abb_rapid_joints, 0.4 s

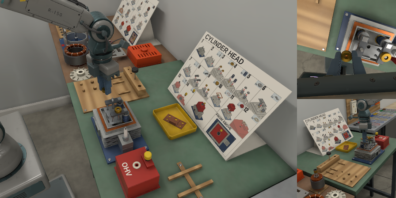R joints -7 4 -13 117 1 59 -17, 441 -35 958, 1 0 -100, 18 -98 0, 22. Torso joints 400. Base. Camera 188 -606 1454, 46 59 -66, 81 -58 5
MoveAbsJ [-7.4,3.6,-13.2,117.2,1.1,58.9,-16.9], vmax, fine, tool0;
g_MoveTo 21.6;
Set_torso [400.3];
Set_base [0.0,0.0,0.0];

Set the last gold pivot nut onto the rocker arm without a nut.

MoveAbsJ [-4.1,5.0,-14.9,114.0,1.3,60.6,-32.1], vmax, fine, tool0;
g_MoveTo 9.2;
Set_base [-0.1,0.0,0.0];
